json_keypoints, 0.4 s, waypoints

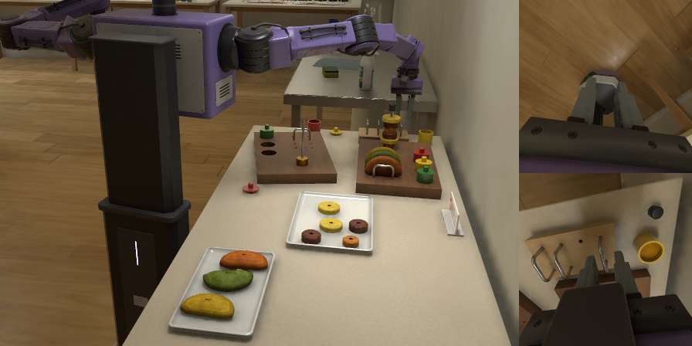R 558 -577 93, 0 0 -100, 19 -98 0, 26. L 409 459 217, 0 0 -100, 65 -76 0, 28. Base. Camera -1322 -777 649, 86 32 -39, 35 -94 1
{"right": {"points": [558.8, -576.6, 213.0, 553.9, -554.2, 93.0, 562.7, -599.3, 93.0]}, "left": {"points": [408.4, 458.4, 337.0, 424.3, 440.5, 217.1, 393.2, 476.6, 217.0]}, "base": [0.0, 0.0, 0.000]}

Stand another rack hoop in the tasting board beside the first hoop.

{"right": {"points": [562.1, -570.8, 182.5, 557.2, -548.4, 62.4, 566.4, -593.5, 62.5]}, "left": {"points": [408.5, 458.5, 336.9, 424.4, 440.6, 216.9, 393.3, 476.8, 216.9]}}
